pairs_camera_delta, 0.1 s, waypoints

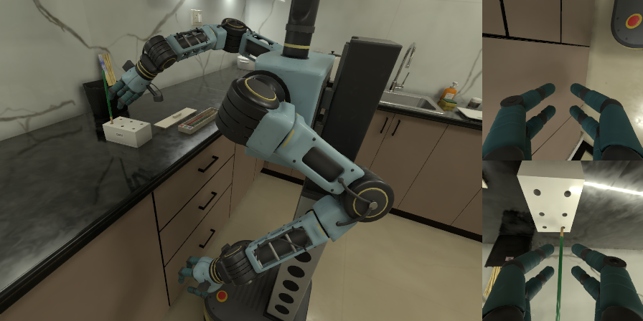R -390 -199 749, -76 46 46, -21 49 -84, 23, tips 19 -19 131, 19 20 131, -19 21 131, -19 -21 131. L -146 341 665, -65 46 60, 65 75 12, 20, tips 19 18 131, 19 -18 131, -19 -18 131, -19 18 131. Base. Camera 1283, 9 -84 -53

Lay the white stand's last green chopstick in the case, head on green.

R: position x=-26 y=+8 z=+17 rotation rx=-2.4 ry=-0.6 rz=+0.6 grip=-11 thumb thumb_x=+0 thumb_y=+6 thumb_z=+0 index index_x=+0 index_y=-6 index_z=+0 middle middle_x=+0 middle_y=-5 middle_z=+0 ring ring_x=+0 ring_y=+5 ring_z=+0 | L: position x=+0 y=-1 z=+0 rotation rx=-0.3 ry=-0.1 rz=+0.1 grip=-1 thumb thumb_x=+0 thumb_y=+0 thumb_z=+0 index index_x=+0 index_y=+0 index_z=+0 middle middle_x=+0 middle_y=+0 middle_z=+0 ring ring_x=+0 ring_y=+0 ring_z=+0 | base forward=+0 left=+0 turn_left=+0.0
